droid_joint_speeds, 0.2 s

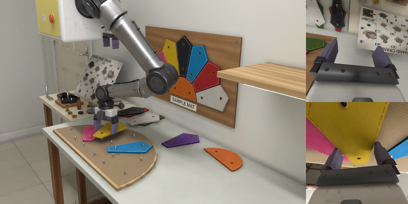R joints 31 35 -117 119 19 -76 -97, 88 -137 57, -7 -3 -100, 43 -90 -1, 85. L joints 60 63 -71 137 75 -94 72, 346 255 378, 0 0 -100, 0 100 0, 94. Torso joints 567. Base. Camera -551 -1387 639, 56 77 -31, 81 -59 0

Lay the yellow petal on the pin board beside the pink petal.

[0.00, -0.02, 0.00, -0.03, 0.01, 0.01, 0.00, 0.23, 0.00, 0.00, 0.00, 0.00, 0.00, 0.00, 0.00, 0.00, 0.000, 0.000, 0.000, 0.00]
